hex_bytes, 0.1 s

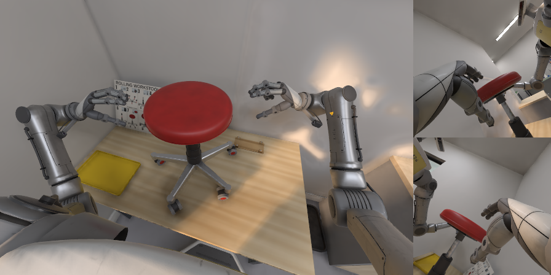R 177 328 432, -90 43 -2, -43 -90 -1, 99, tips 9 -6 134, 25 108 135, 7 109 135, -11 43 72. L -292 342 408, 92 40 2, -40 92 -1, 99, tips 9 7 134, 25 -108 136, 6 -109 135, -11 -109 131. Base. Head 16 49. Camera 1423, 0 75 66, 100 0 0

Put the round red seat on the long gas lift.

done
